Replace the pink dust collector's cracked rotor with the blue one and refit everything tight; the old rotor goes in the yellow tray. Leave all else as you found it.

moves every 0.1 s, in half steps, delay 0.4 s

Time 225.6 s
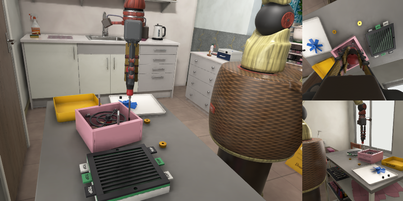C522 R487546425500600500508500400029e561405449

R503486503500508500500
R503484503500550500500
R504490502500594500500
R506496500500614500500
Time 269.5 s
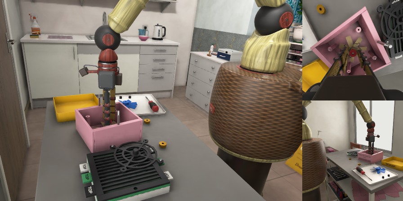C522 R467586428500600500507500400034e535438446

hold
hold
Re501520498
hold
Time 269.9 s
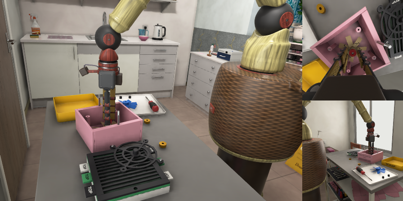C522 R467586428500600500508500400034e536439446

hold
R504496502500548500500
R504498502500594500500
R501496503500610500500
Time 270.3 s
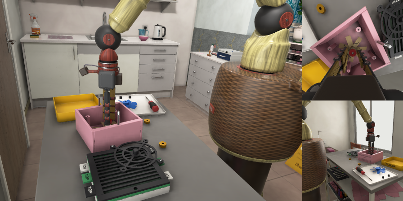C522 R467586428500600500508500400034e536439447

R501496503500612500500
R501496503500614500500
R504496502500612500500
R502496501500612500500
